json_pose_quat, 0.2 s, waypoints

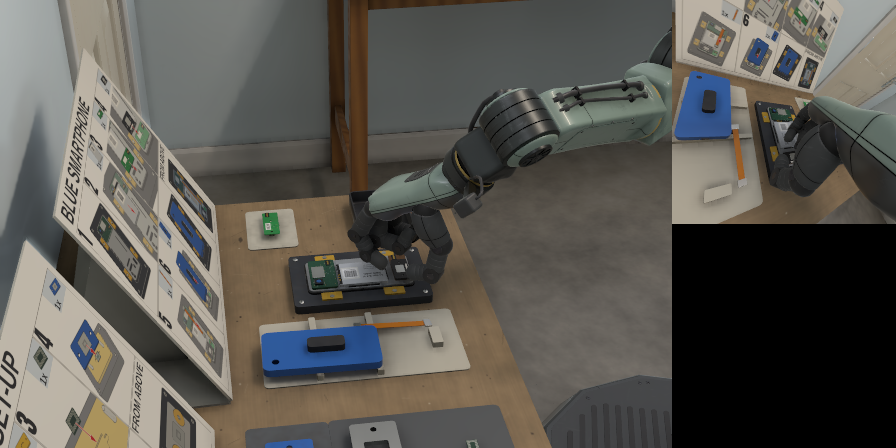R 474 307 37, 5 4 -100, 94 -33 3, 14, tips 22 33 129, 23 80 131, 7 52 89, -13 48 80. Base. Camera 336 1304 756, 18 -82 -54, -98 -20 -2
{"arm": {"position": [0.474, 0.307, 0.037], "rotation": [0.002, -0.815, -0.578, -0.030], "gripper": 0.014, "thumb": [0.022, 0.033, 0.129], "index": [0.023, 0.080, 0.131], "middle": [0.007, 0.052, 0.089], "ring": [-0.013, 0.048, 0.080]}, "base": [0.000, 0.000, 0.000]}

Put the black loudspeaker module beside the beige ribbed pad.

{"arm": {"position": [0.478, 0.280, 0.036], "rotation": [-0.011, -0.652, -0.758, -0.024], "thumb": [0.022, 0.032, 0.129], "middle": [0.008, 0.053, 0.089], "ring": [-0.013, 0.049, 0.079]}}
